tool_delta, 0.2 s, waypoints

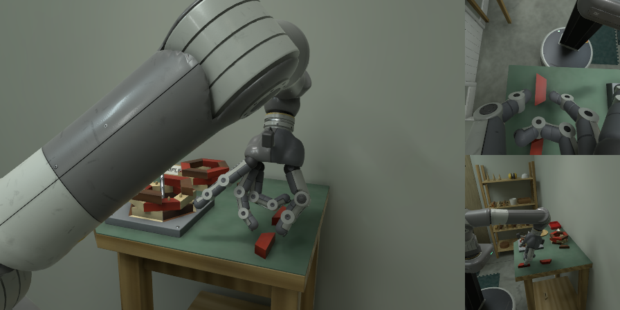R 66 287 618, -14 91 -40, -94 0 34, 33, tips 0 -33 176, 30 126 155, 0 23 178, -30 -25 119. Camera 336, 0 25 97, 100 -1 0

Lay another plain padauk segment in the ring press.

R494500512500500499499t500500500i500500501m500500500r500500500
